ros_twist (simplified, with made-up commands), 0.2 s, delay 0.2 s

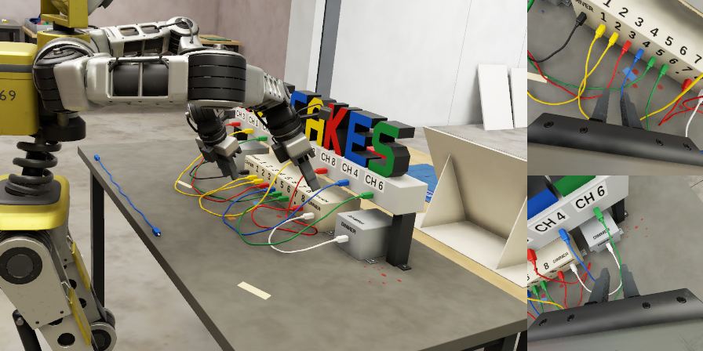R 542 -196 177, 50 -4 -86, -9 -100 -1, 21. L 442 123 92, 44 25 -86, 51 -86 0, 21. Base. Camera 84 -1263 557, 29 90 -31, 96 -28 8

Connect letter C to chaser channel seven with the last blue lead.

right_twist: {linear: {x: -0.160, y: 0.093, z: -0.058}, angular: {x: -0.01, y: -0.02, z: -0.54}}
right_gripper: {position: 0.021}
left_twist: {linear: {x: -0.158, y: 0.183, z: -0.021}, angular: {x: 0.00, y: -0.02, z: 0.45}}
left_gripper: {position: 0.021}
cmd_vel: {linear: {x: 0.000, y: 0.000}, angular: {z: 0.00}}
